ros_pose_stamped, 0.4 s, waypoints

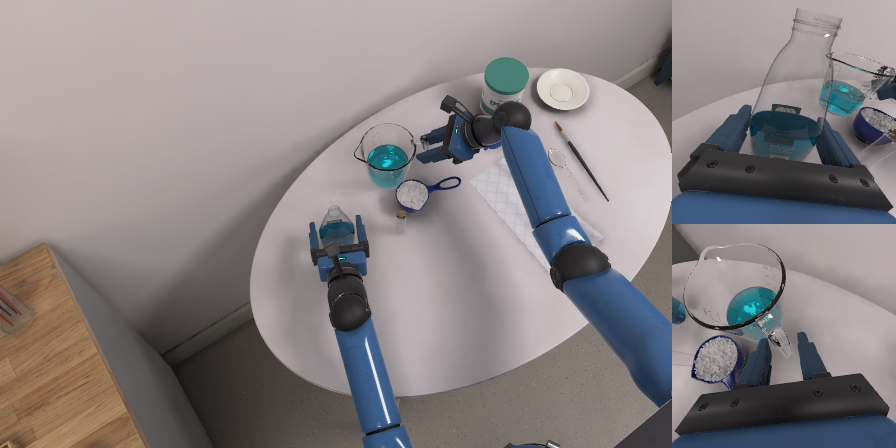R 793 -285 817, 53 47 -71, 67 -74 1, 38. L 751 -23 804, 88 -40 -26, -41 -91 0, 86. Camera 165 261 2114, 40 -20 -89, -54 -84 -6
right_pose: {position: {x: 0.7934, y: -0.2849, z: 0.8171}, orientation: {x: -0.861, y: -0.335, z: -0.358, w: 0.132}}
right_gripper: {position: 0.0377}
left_pose: {position: {x: 0.7505, y: -0.0231, z: 0.8036}, orientation: {x: 0.777, y: -0.169, z: 0.593, w: 0.129}}
left_gripper: {position: 0.0859}

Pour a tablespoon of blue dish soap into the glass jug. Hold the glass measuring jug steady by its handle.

right_pose: {position: {x: 0.7931, y: -0.2860, z: 0.8196}, orientation: {x: -0.861, y: -0.335, z: -0.358, w: 0.134}}
right_gripper: {position: 0.0498}
left_pose: {position: {x: 0.7492, y: -0.0226, z: 0.8035}, orientation: {x: 0.777, y: -0.169, z: 0.592, w: 0.129}}
left_gripper: {position: 0.0940}
